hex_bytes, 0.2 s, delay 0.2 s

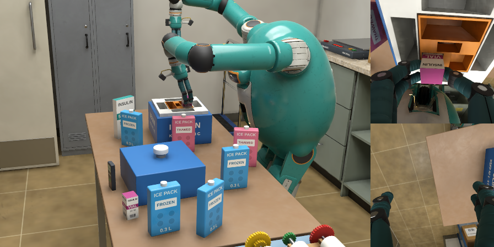R -42 408 2151, 0 100 0, 12 0 -99, 126, tips 0 -75 146, 12 74 147, -12 74 147. L 12 536 1752, 26 96 5, -23 1 97, 30, tips 0 23 145, 12 -24 146, -12 -23 146. Base. Camera 1504, 0 34 94, 100 -1 0

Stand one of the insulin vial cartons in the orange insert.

8008008008008008000008008008008008008008008008007ED8007B9800800800B6C8008298078007D28038007D2803800800800
